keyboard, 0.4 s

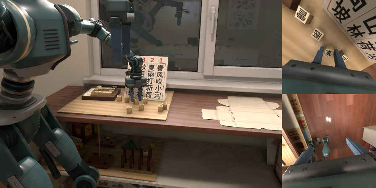R -46 86 643, 0 100 0, -12 0 -99, 110. L -26 441 1386, 0 100 0, 95 0 32, 33. Base. Camera 478, 0 28 96, 100 0 0

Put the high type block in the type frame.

L> f1 x33
